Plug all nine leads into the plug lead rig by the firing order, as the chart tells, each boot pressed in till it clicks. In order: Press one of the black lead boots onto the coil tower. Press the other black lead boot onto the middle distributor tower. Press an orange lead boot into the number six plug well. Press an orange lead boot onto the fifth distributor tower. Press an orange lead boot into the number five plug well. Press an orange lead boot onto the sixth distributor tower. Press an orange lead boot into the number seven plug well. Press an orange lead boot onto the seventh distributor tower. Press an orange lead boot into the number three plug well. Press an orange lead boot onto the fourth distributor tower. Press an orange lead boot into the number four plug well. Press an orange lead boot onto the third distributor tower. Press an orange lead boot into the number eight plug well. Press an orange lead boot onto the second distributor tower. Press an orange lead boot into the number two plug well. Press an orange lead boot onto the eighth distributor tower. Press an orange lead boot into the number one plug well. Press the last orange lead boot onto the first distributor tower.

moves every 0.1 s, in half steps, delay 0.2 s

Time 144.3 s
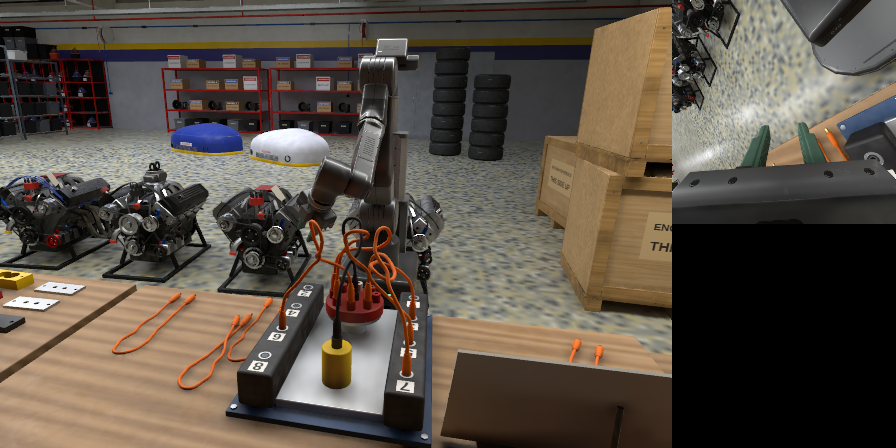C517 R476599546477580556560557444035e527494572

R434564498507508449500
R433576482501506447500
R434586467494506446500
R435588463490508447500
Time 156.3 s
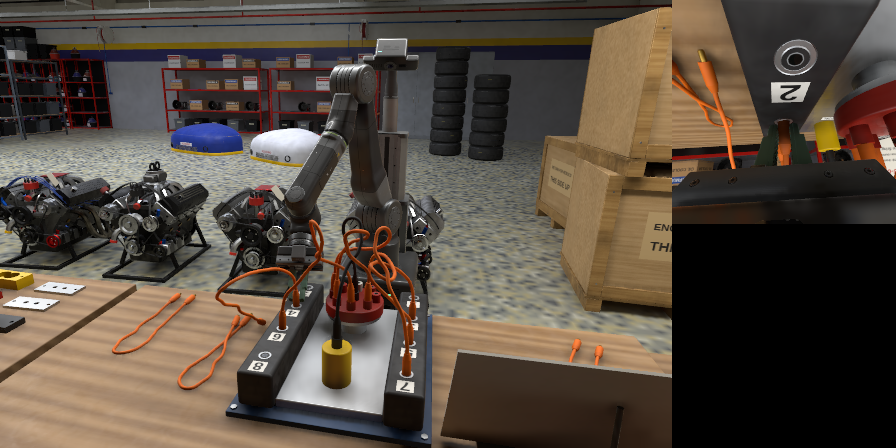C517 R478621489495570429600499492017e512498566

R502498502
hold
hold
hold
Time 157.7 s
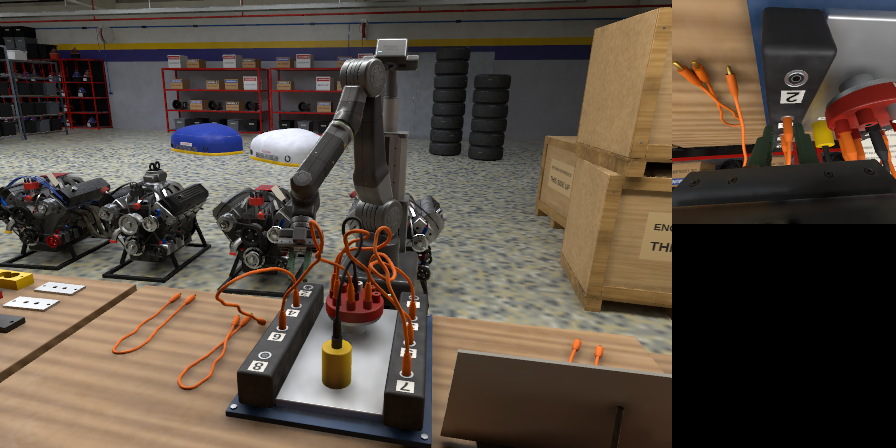C517 R477614502495572431600499492025e519493578

hold
R494502499504498499500
R481506498510496498500
R464516494519492494507
R445526492528488490500
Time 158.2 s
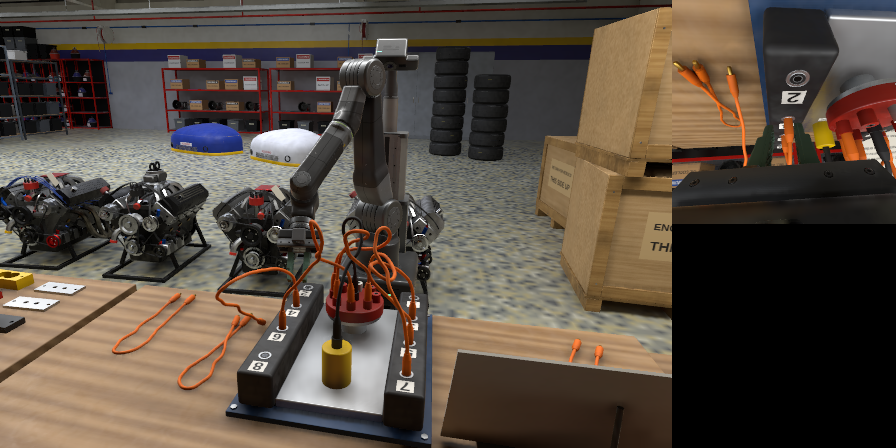C517 R476615502496574433600499494025e518494576

R439534493538484488500
R446536497545482488500
R457536501546482488500
R466536503546482486500
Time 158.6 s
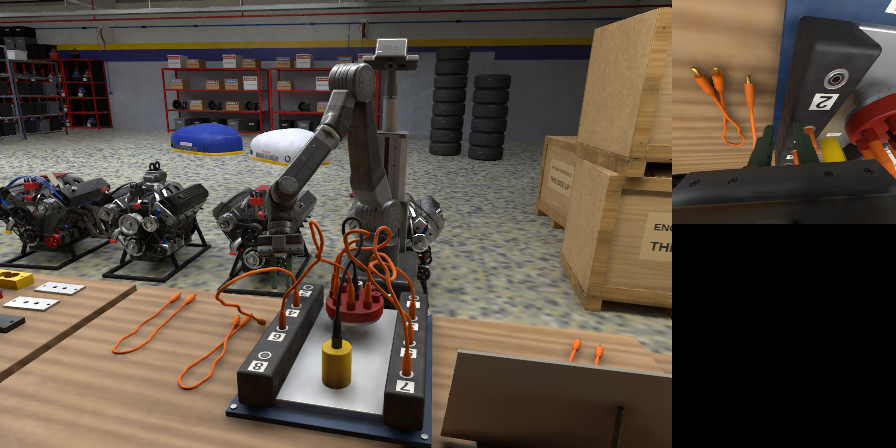C517 R465621500509587452600491503032e507500564

R469536507544482486500
R471536506545480488500
R477534505543482489500
R484536499537486490500
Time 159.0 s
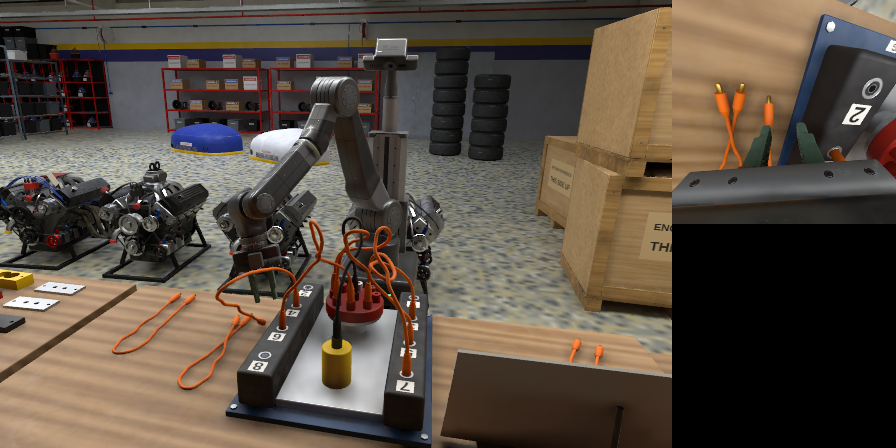C517 R457629501523596487597478512032e496511549

R493538495525490493500
R505538493513494495500
R510532492506496499500
R510524492
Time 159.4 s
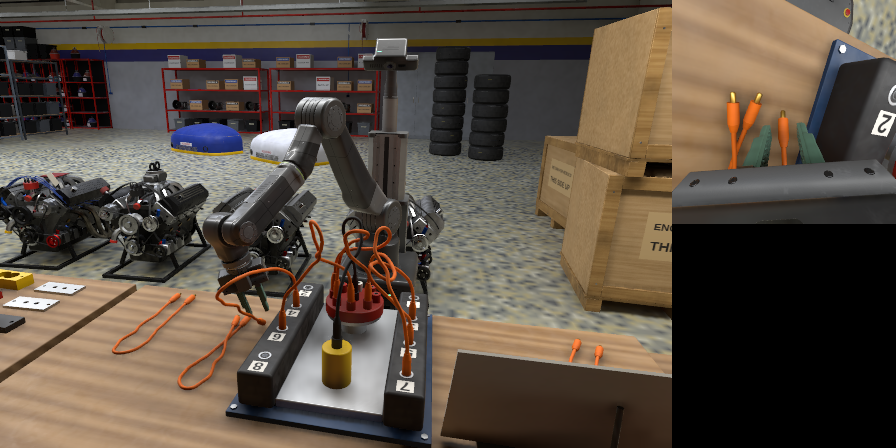C517 R453637501530595513594468515032e490522537

R507514494500500500500
hold
hold
R502498502
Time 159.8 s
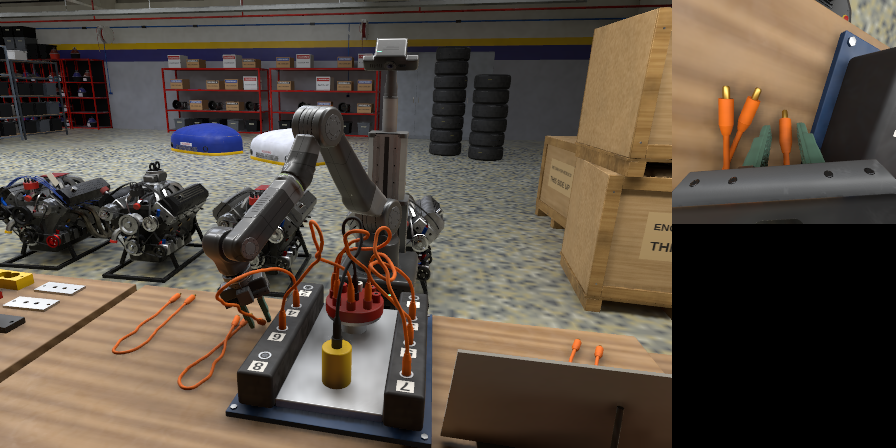C517 R455642499531594515593467515032e489524535

hold
R502498502500500500468
hold
hold
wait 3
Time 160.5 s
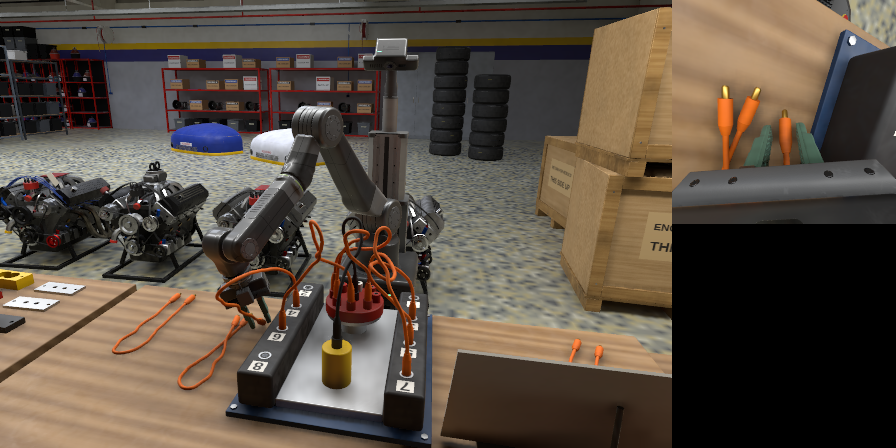C517 R455642499531594515593467515015e489524535

R501490504498500500500
R498474509496500501500
R501450516492500502500
R511428524486500501500
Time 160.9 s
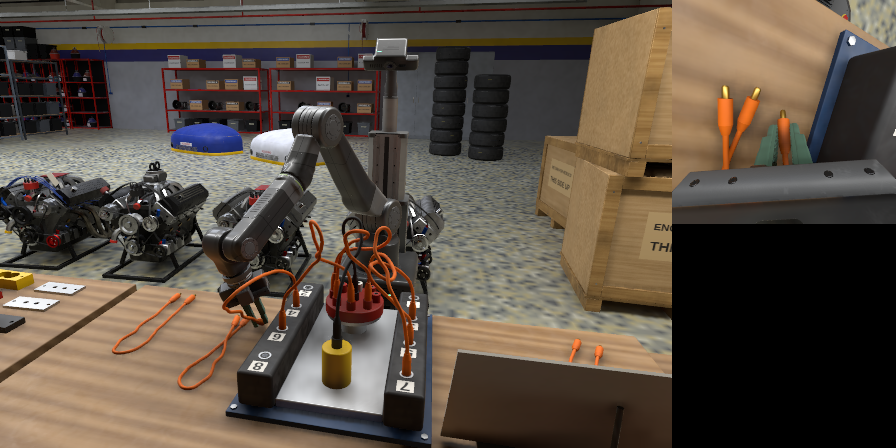C517 R455641499531594514593467515014e490522537

R531418528480500502500
R555416527476500503500
R575418527474500502500
R584420527472500502500
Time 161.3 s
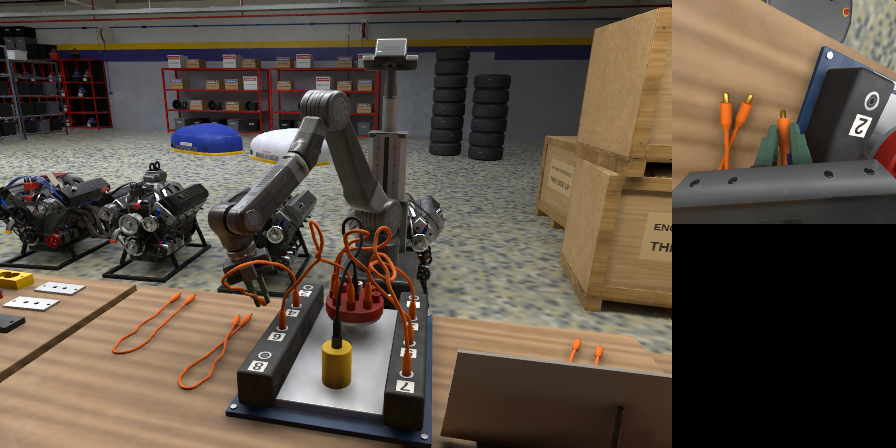C517 R459626504529596502594471519014e500508551

R584422527472500502500
R586420526472500502500
R586428520472500502500
R588442509469500501500
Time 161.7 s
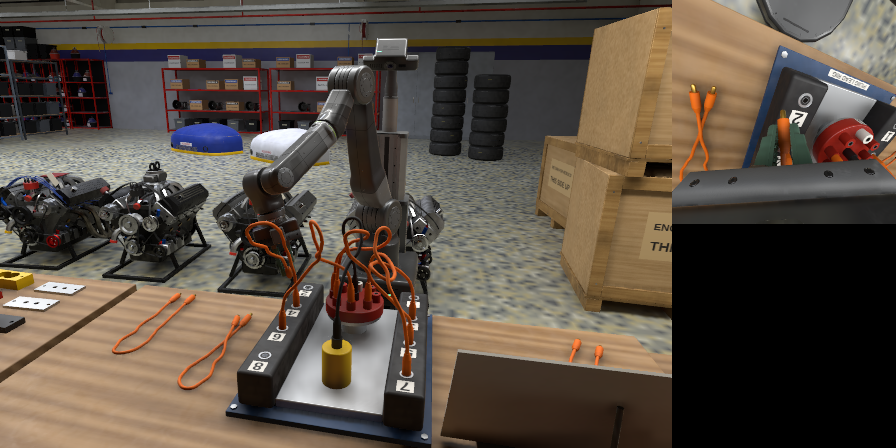C517 R476608510527595482594478524014e518495573

R592466490466500501500
R596494469462500502500
R600514452460500503500
R600522443460500503500
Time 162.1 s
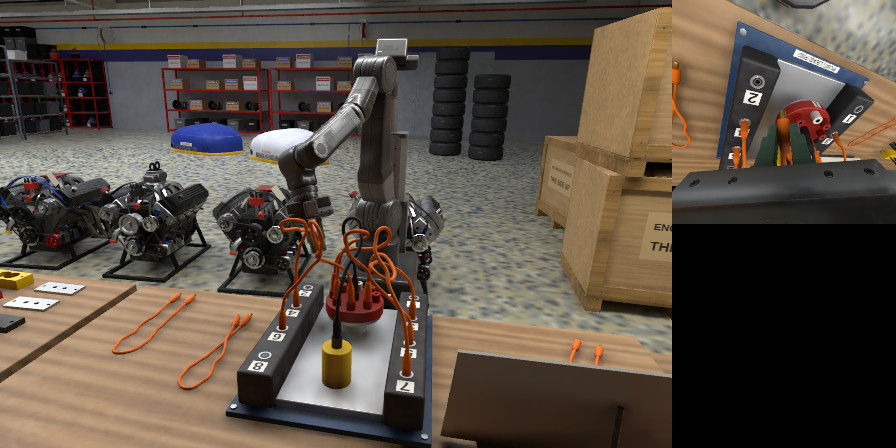C517 R496598510525588459595486528014e532491591

R592524443462500504500
R577522442470500502500
R559518440480498500500
R540514440488498501500
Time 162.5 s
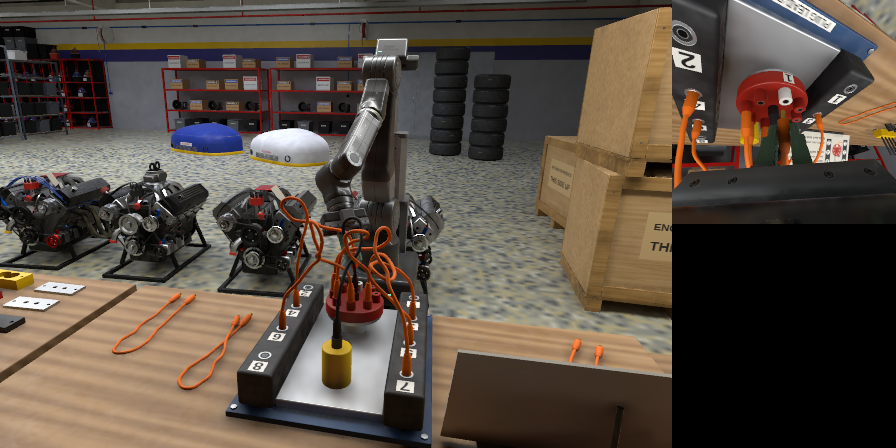C517 R517603498522574436595498530014e533491591

R523510448
R514506462
R507502478
R502502491
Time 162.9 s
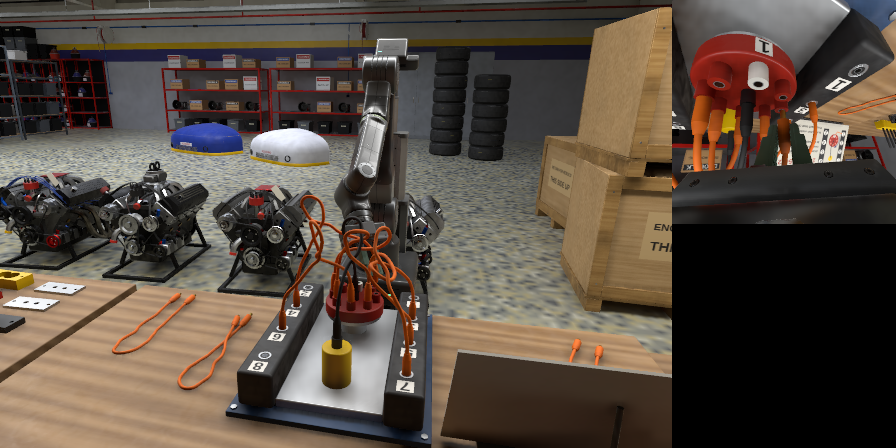C517 R525606486522569431595500531014e532492581

R500500498
hold
hold
hold
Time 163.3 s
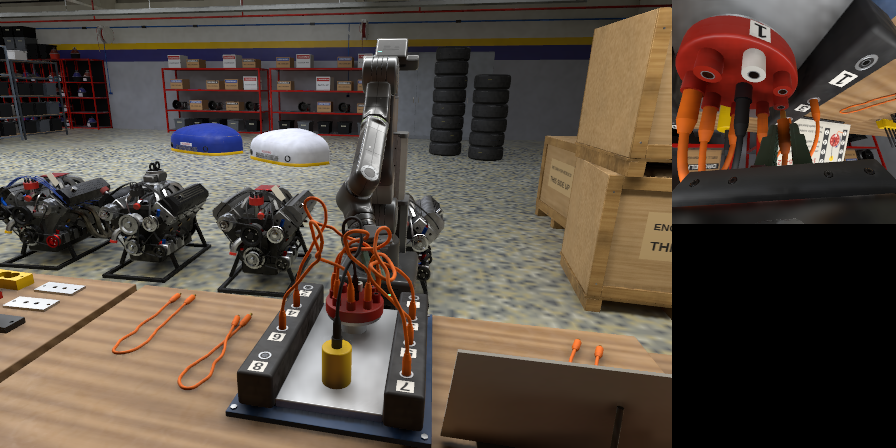C517 R525606484523569431595500531014e532492580

hold
R498500500
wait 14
R498502502498500500500
R498504500494500501500
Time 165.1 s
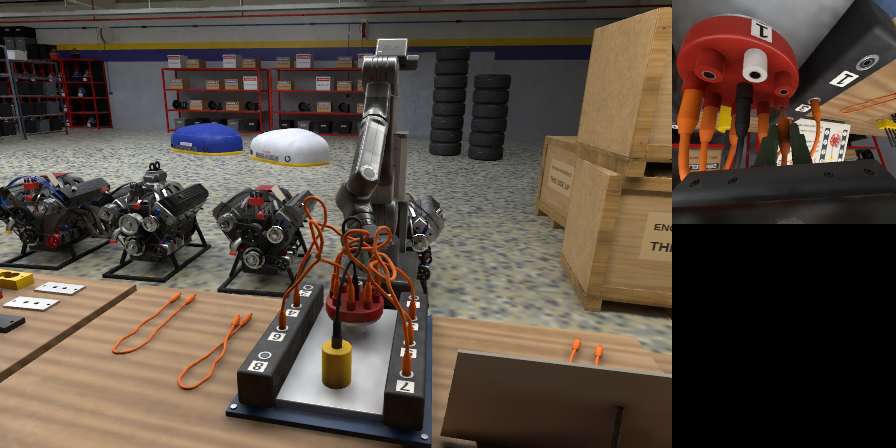C517 R525606484523569431595500531014e532492580

R500508500
R500510500
R500510502
R500510500
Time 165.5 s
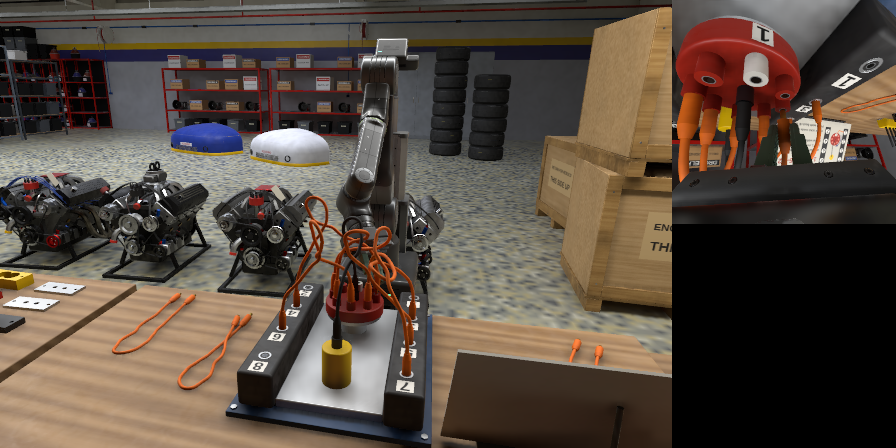C517 R525608484522567429595501531014e531492578

R500514500
R500514500
R500514500500500500500
R500518500
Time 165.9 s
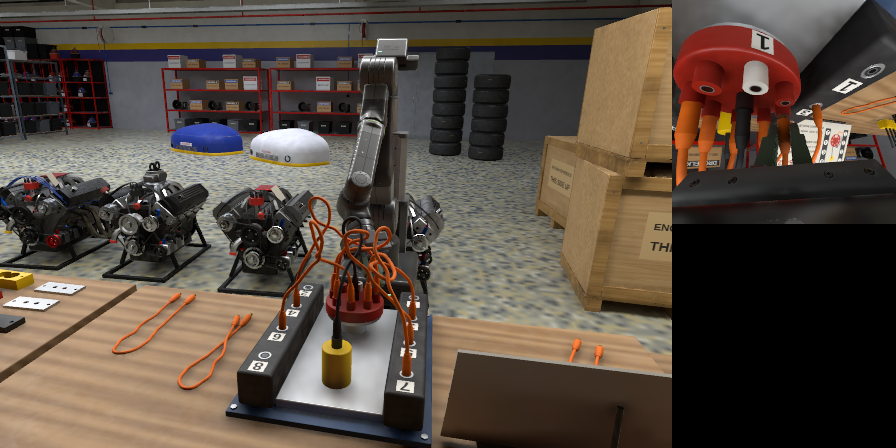C517 R525610484522567429595501531014e530493576

R500520500
R500522500
R500522500
R500526500
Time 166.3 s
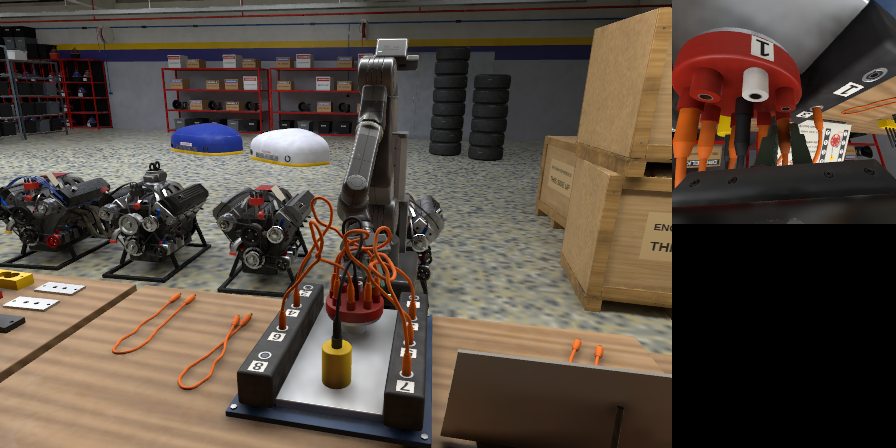C517 R525611485523566428595501531014e529493574

R500502498502500500500
R500502498504500501500
hold
hold
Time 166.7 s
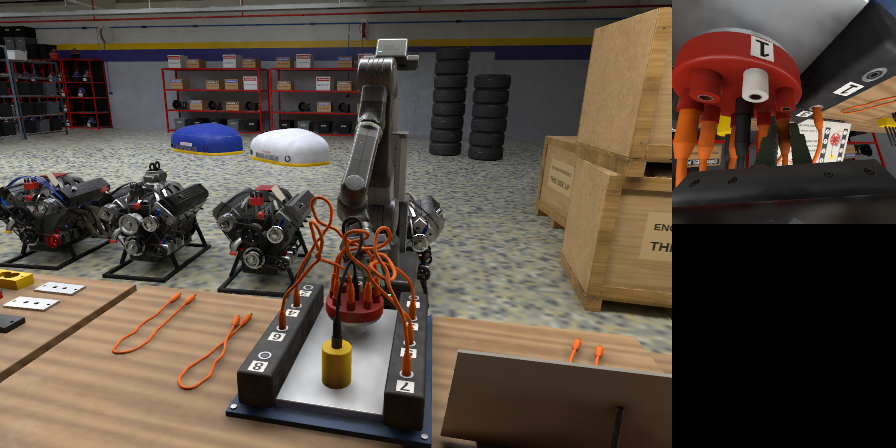C517 R525611484523566429595500531014e529493575

hold
hold
hold
hold
R500500500500500500500
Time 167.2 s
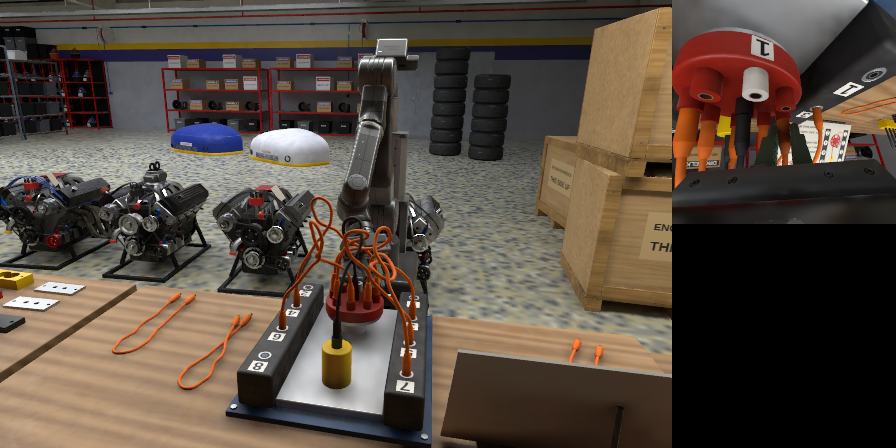C517 R525611484523566429595500531014e529493575

hold
hold
hold
R500500500500500500510
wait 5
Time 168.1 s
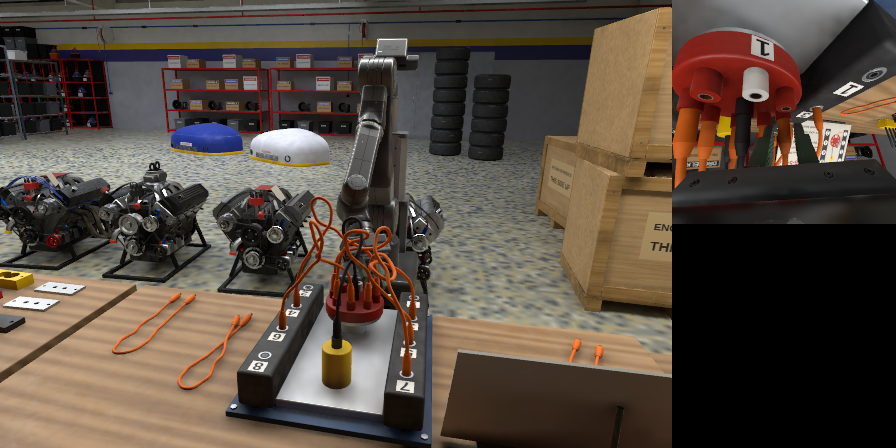C517 R525611484523566429595500531024e529493575

R496494511500500502500
R491486526
R485472546502500500500
R475462563506498499500
R459466574514494497500
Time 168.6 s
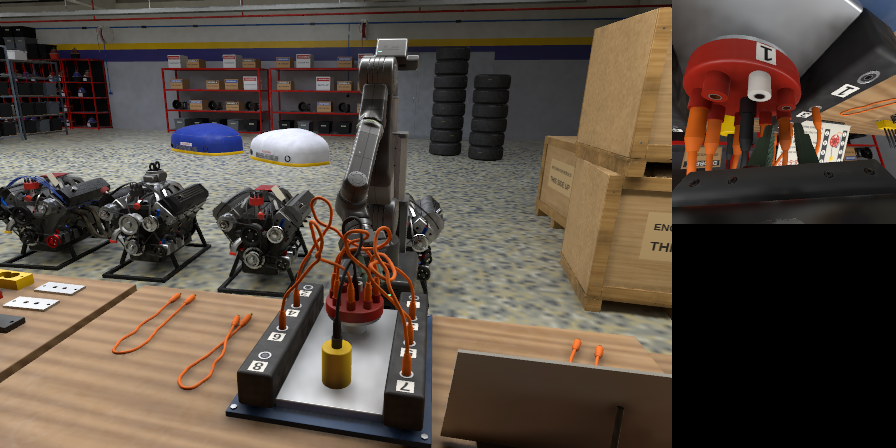C517 R523608490523567429595501531024e531492582

R442476580524490497500
R424496576536486496500
R412512566546484496500
R404526550553486497500
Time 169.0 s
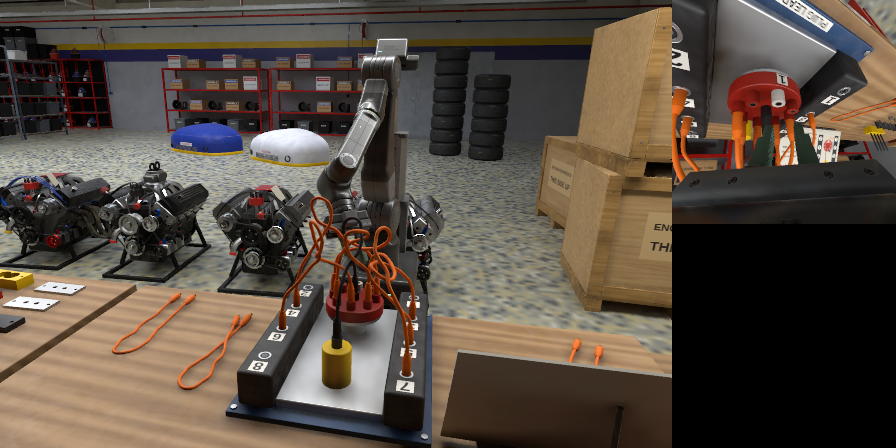C517 R511603507529577443592493538024e533490592

R403534533555490500500
R402540519554496505500
R404542511555498508500
R408540508555502510500
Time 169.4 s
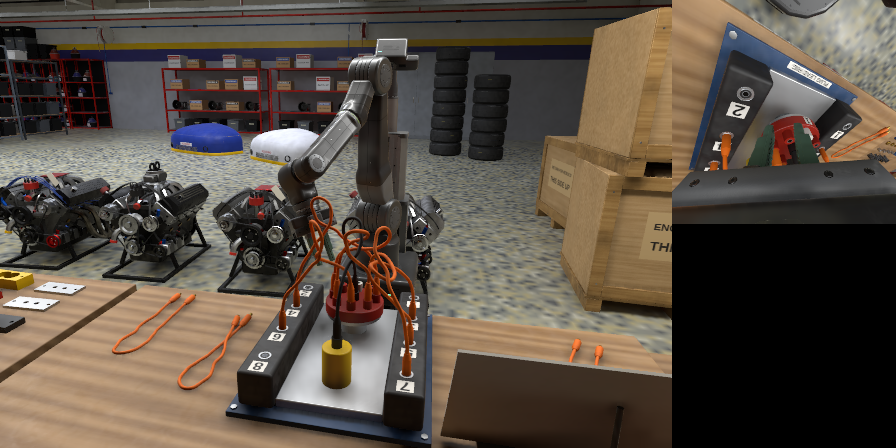C517 R490609515533592479590477538024e521494576

R409538505554506515500
R410538501551508520500
R420536499547508518500
R451522498529504512500
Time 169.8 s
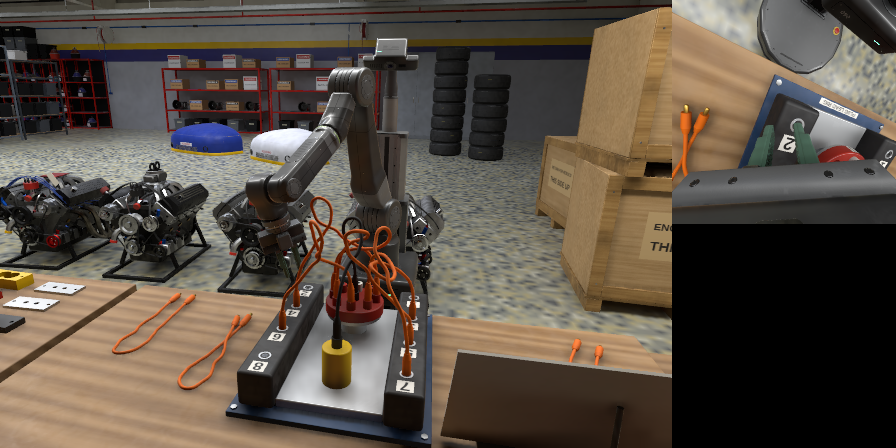C517 R470617516523596516593473524024e508503556

R484508499
hold
R502500502500500502500
R502500500
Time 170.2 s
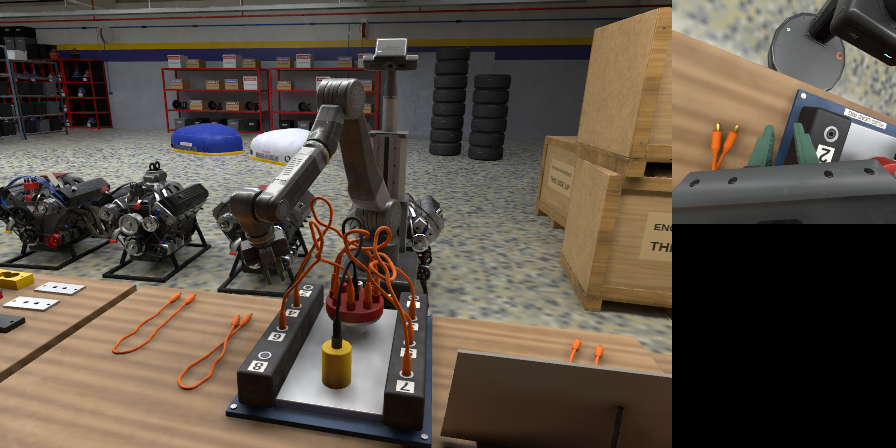C517 R463620516519594528595475519024e504507549

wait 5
R502498502
hold
hold
R492502500507502505500
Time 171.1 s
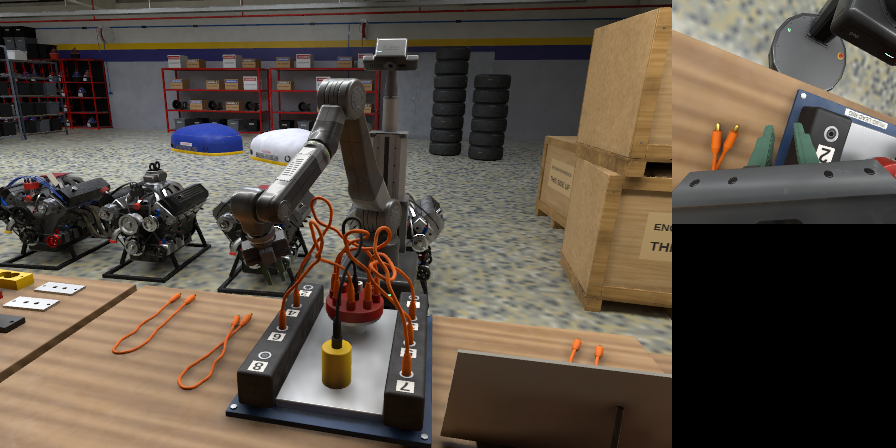C517 R463620515519594528595475519024e504507549

R479504498517504511500
R462508496528508516500
R452512494536510523500
R443524492538510524500
R439534491536510523500
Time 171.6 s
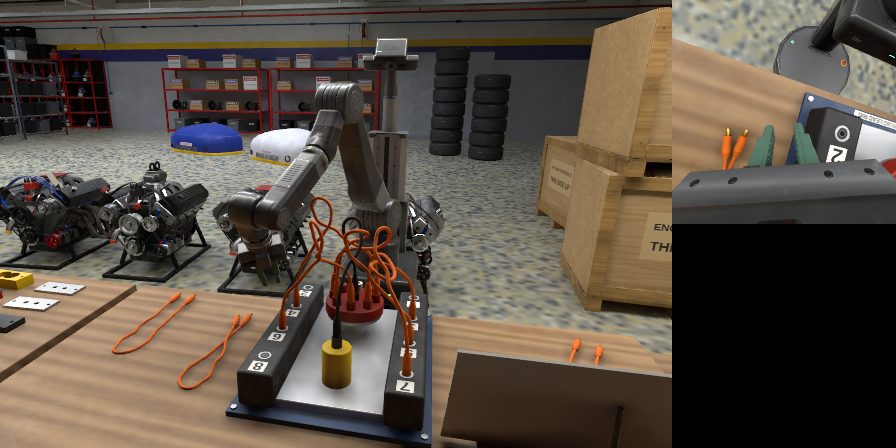C517 R457622515512590542598482511024e501514540

R434550488531508518500
R435562485524506515500
R451562490515504511500
R468554495508502507500
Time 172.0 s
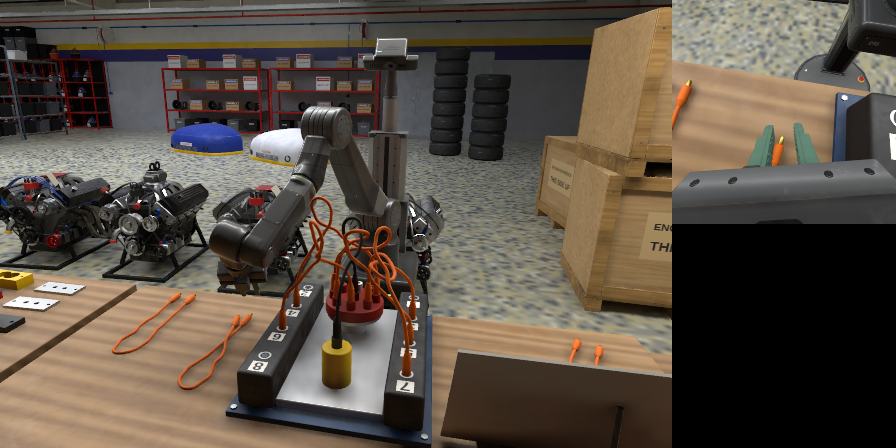C517 R443631512502578563600495502024e491532526

R485540497
R496528493500500502500
R503514487
R504508481
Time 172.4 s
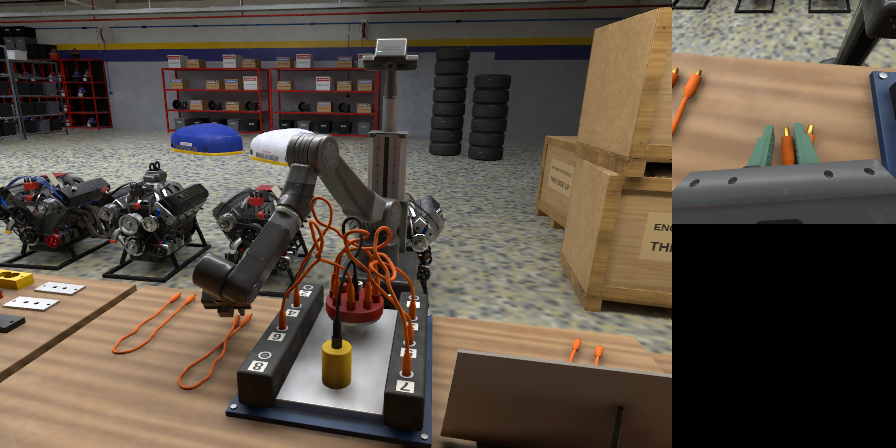C517 R436642510501574567600499500024e487541521

R502502481
R501502487
R503502493
hold
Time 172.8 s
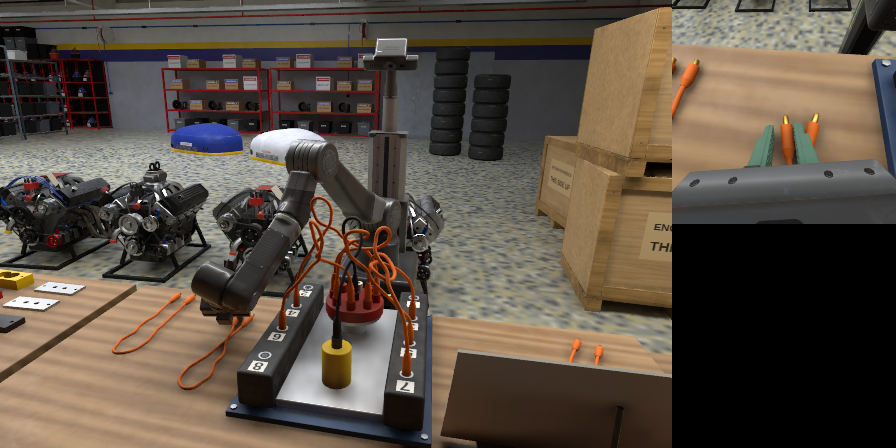C517 R437643506500574567600500500024e487544519

hold
hold
hold
hold
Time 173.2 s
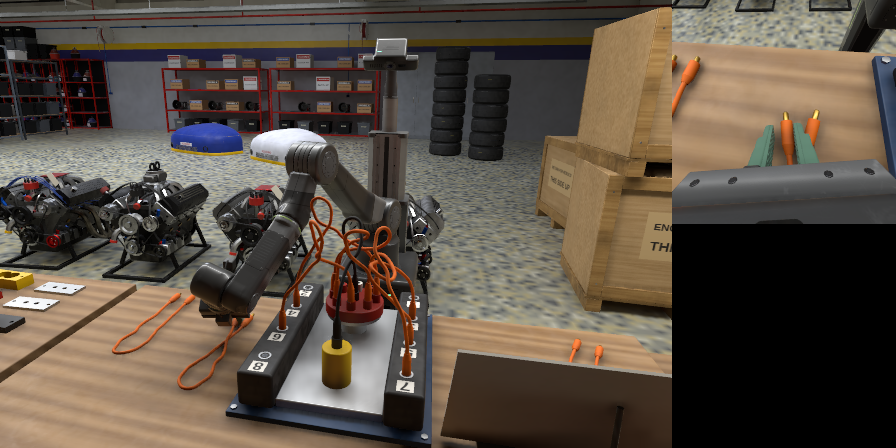C517 R436644506500574567600500500024e487544519

hold
R504498501500500500476
hold
R502500502
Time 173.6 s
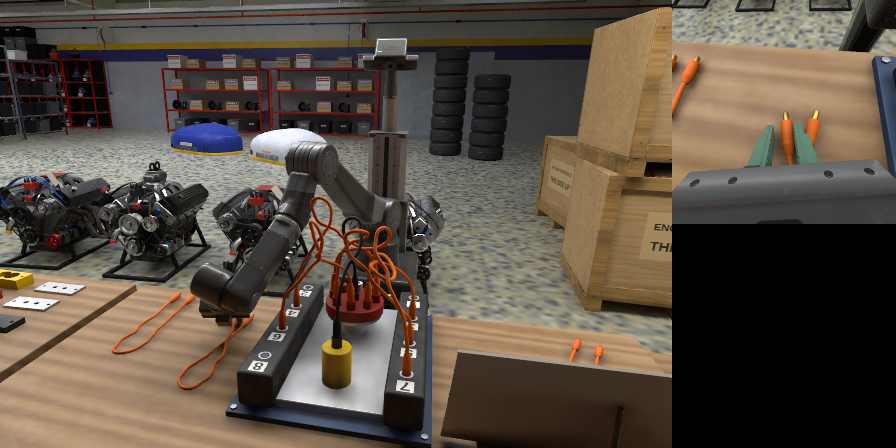C517 R437644506500574567600500500024e487544518

R502500502
hold
hold
hold
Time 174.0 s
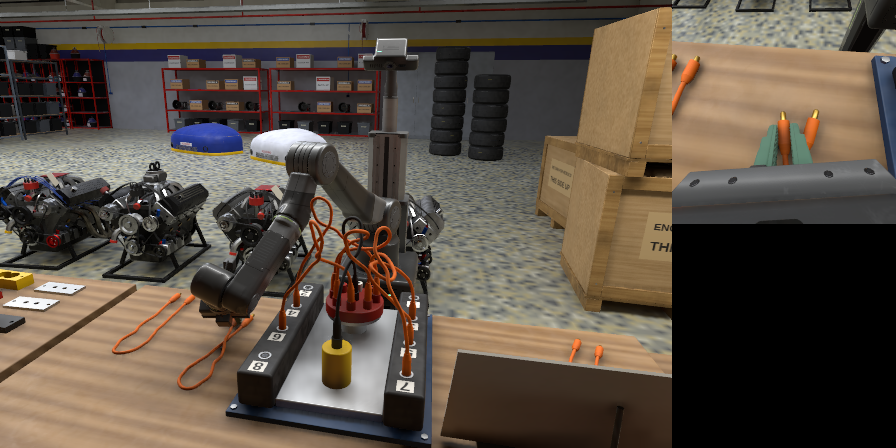C517 R437644505500574568600500500014e487544518

hold
R500474502494500499500
R500448502489500498500
R503430493481498498500
R504430481475496497500
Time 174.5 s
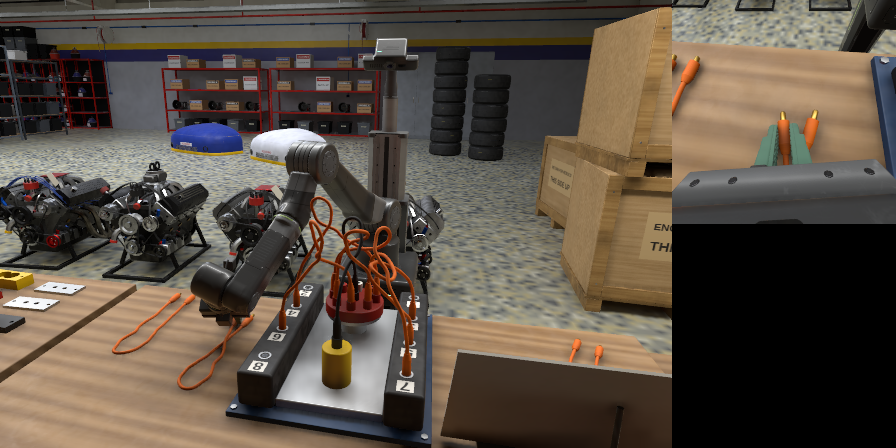C517 R436640505500576565600499500014e488539521

R505440466466494495500
R508454453459494492500
R508462445456492493500
R510466443454492494500
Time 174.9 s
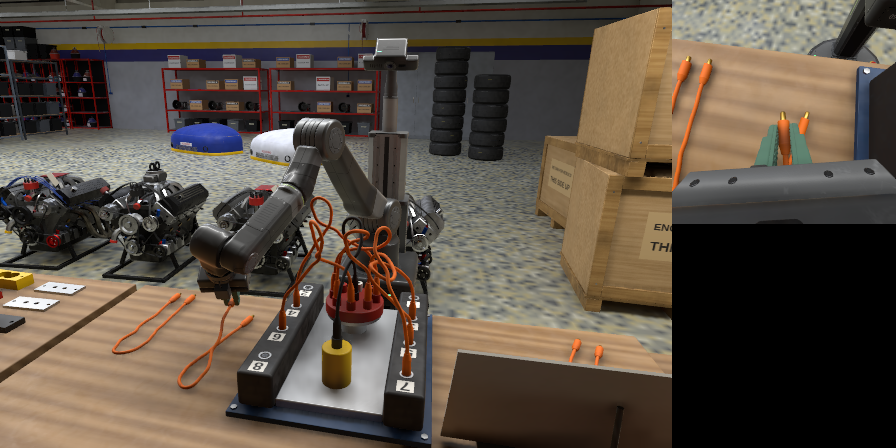C517 R437627500501588548600497504014e492527530

R512466440453492492500
R510466441451492492500
R510464441452494494500
R510462441454494494500
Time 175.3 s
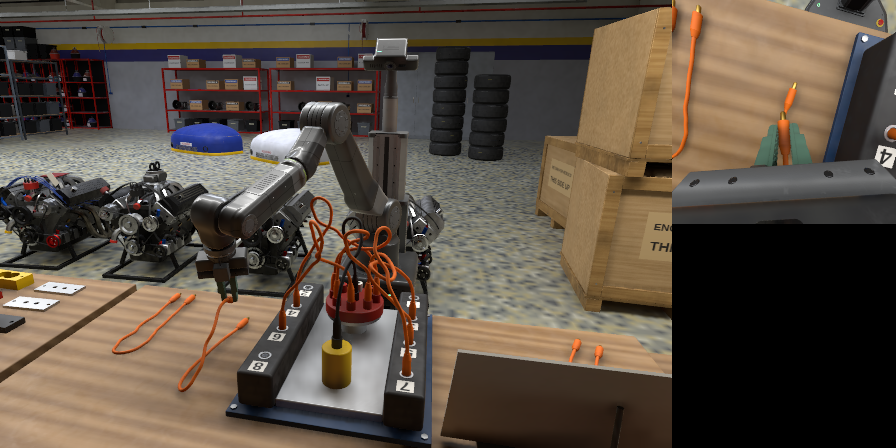C517 R439620487505599516599494512014e495519537

R510462441454492494500
R512462440451492492500
R518456441453492492500
R526454443456492493500
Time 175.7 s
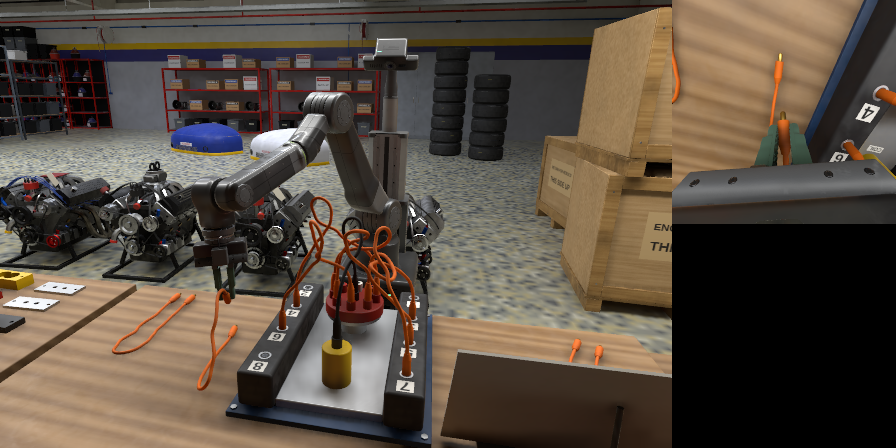C517 R441612474509598481598494520014e496514543

R543452444458494495500
R559458444462494494500
R572484443464494494500
R574514445468494495500
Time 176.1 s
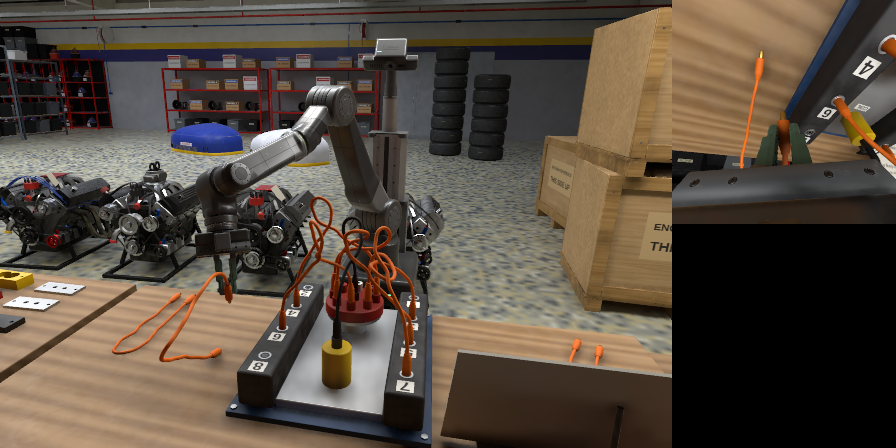C517 R448602461516586452597497526014e500510548

R564538447477496497500
R550550448483496498500
R536548449489498498500
R525540454
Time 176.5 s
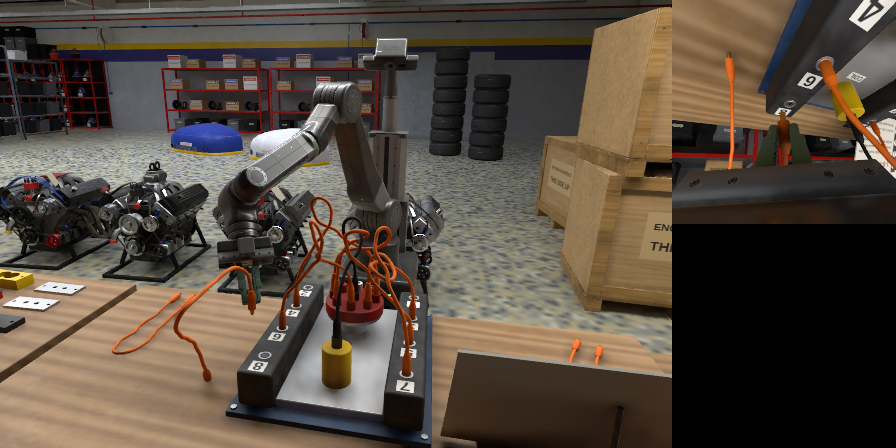C517 R462607448520574436595500530014e501512543

R516530462
R512520473
R507510486
hold
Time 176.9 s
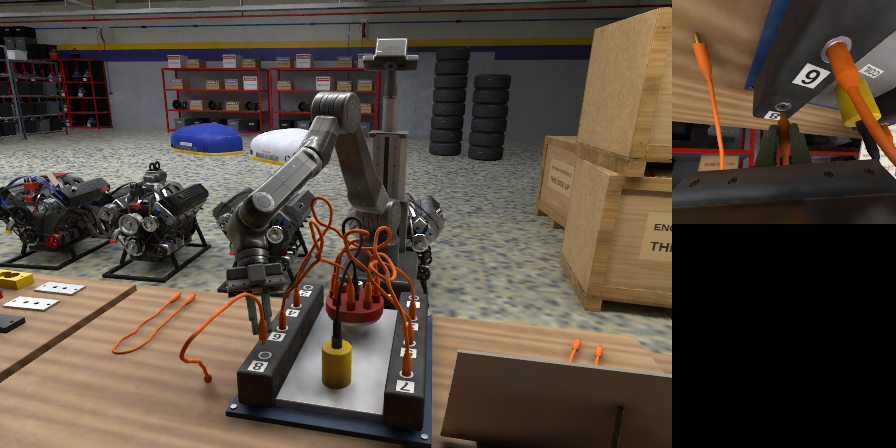C517 R466615438521572434595500531014e501517536

hold
hold
hold
hold
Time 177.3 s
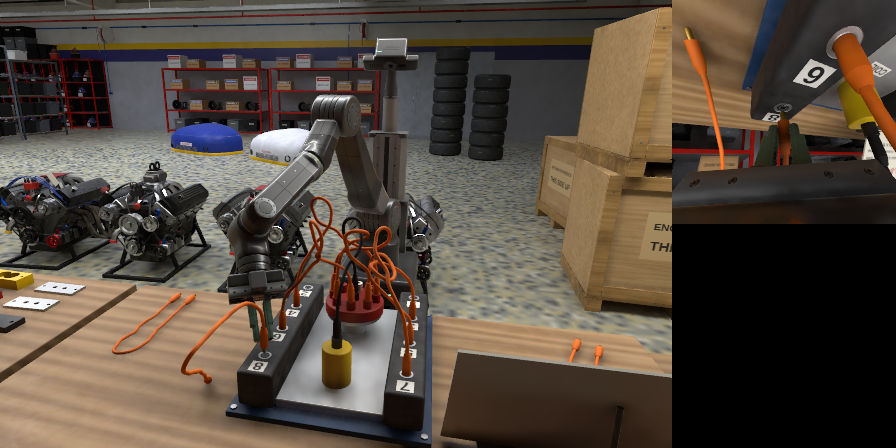C517 R467616437521572434595500530014e501517536

hold
hold
hold
hold
